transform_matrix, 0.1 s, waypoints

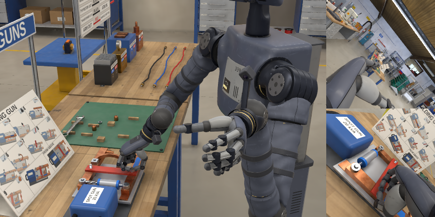R 423 -131 55, 1 0 -100, 95 -30 1, 5, tips 18 32 106, 18 60 109, 7 45 63, -10 43 56, -22 42 51. L 462 489 501, 100 7 4, 8 -99 -11, 96, tips 15 12 123, 21 -106 124, 4 -106 125, -13 -107 122, -28 -104 102. Base. Camera 737 1124 872, -30 -86 -41, -95 33 -1
right matrix: 0.298 0.955 0.005 0.423 0.955 -0.298 -0.001 -0.131 0.001 0.005 -1.000 0.055; gripper: 0.005; thumb: 0.018 0.032 0.106; index: 0.018 0.060 0.109; middle: 0.007 0.045 0.063; ring: -0.010 0.043 0.056; little: -0.022 0.042 0.051
left matrix: -0.027 0.078 0.997 0.462 -0.110 -0.991 0.075 0.489 0.994 -0.108 0.035 0.501; gripper: 0.096; thumb: 0.015 0.012 0.123; index: 0.021 -0.106 0.124; middle: 0.004 -0.106 0.125; ring: -0.013 -0.107 0.122; little: -0.028 -0.104 0.102
base: 0.000 0.000 0.000

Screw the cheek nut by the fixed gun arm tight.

right matrix: 0.294 0.956 0.004 0.422 0.956 -0.294 -0.004 -0.130 -0.003 0.005 -1.000 0.055; gripper: 0.009; thumb: 0.018 0.028 0.107; index: 0.018 0.063 0.109; middle: 0.007 0.044 0.063; little: -0.021 0.041 0.052
left matrix: -0.027 0.078 0.997 0.462 -0.110 -0.991 0.075 0.489 0.994 -0.108 0.036 0.501
base: 0.000 0.000 0.001
